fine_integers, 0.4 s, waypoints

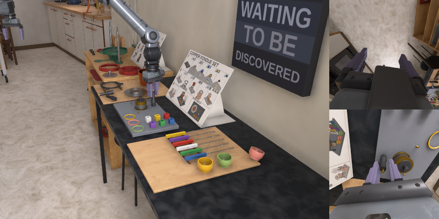R 129 -740 88, -1 -1 -100, -95 30 0, 28. L 181 350 261, 0 0 -100, 50 -87 0, 94. Base. Camera -1086 -1458 633, 80 43 -41, 47 -88 1
12878,-73994,8766,18511,-25221,121,2843,18081,35023,26121,30344,8097,-10,9400,0,0,0

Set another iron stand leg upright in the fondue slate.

12958,-71925,13006,18031,-24568,1152,3243,18066,34938,26099,30341,8099,-13,9400,-3,-2,2
